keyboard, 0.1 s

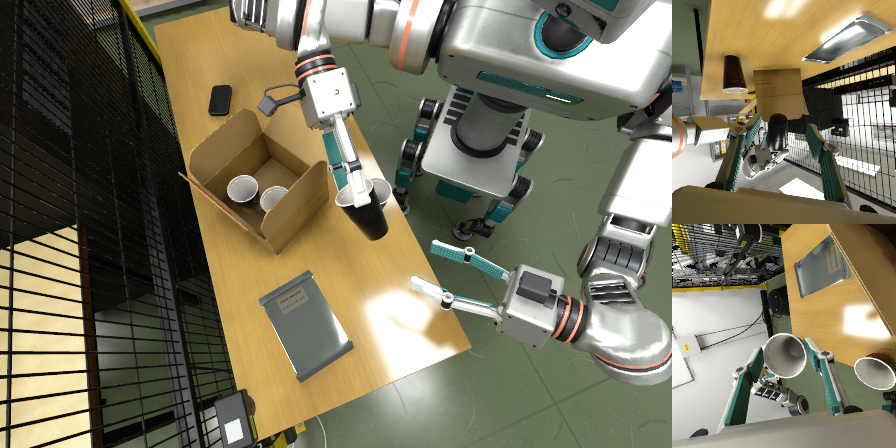R 14 460 246, 28 58 -76, -28 81 52, 68. L 148 521 136, -83 29 47, -54 -30 -78, 76. Camera 721, -2 92 38, 100 3 0

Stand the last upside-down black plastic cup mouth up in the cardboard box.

R> a14 r11 w15 q1 j3 x1 L> d3 r1 s2
